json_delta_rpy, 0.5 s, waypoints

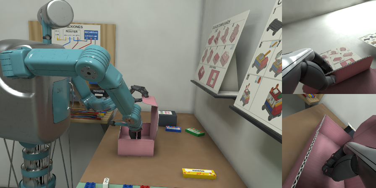R 495 -46 16, 2 6 -100, 23 97 7, 0, tips 14 47 123, 22 51 125, 5 49 123. L 529 34 231, 87 -46 -21, -24 -1 -97, 1, tips 17 -42 122, 21 -57 125, 5 -58 124. Base. Camera 532 -1022 450, -2 98 -19, 100 3 4

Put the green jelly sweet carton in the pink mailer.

{"right": {"position": {"x": -2.0, "y": -1.1, "z": -9.4}, "rotation": {"roll": -0.4, "pitch": 0.1, "yaw": 0.3}, "thumb": {"thumb_x": 5.2, "thumb_y": 26.9, "thumb_z": -14.9}, "index": {"index_x": -2.6, "index_y": -18.9, "index_z": -9.8}, "middle": {"middle_x": 0.5, "middle_y": -6.6, "middle_z": -4.1}}, "left": {"position": {"x": -36.7, "y": -1.7, "z": 33.8}, "rotation": {"roll": -0.8, "pitch": 7.7, "yaw": 0.2}, "grip": 0.26, "thumb": {"thumb_x": -1.0, "thumb_y": 14.7, "thumb_z": 1.7}, "index": {"index_x": 0.8, "index_y": -10.8, "index_z": 0.1}, "middle": {"middle_x": -1.0, "middle_y": -9.4, "middle_z": 0.9}}, "base": {"forward": -0.2, "left": -0.2, "turn_left": 0.0}}
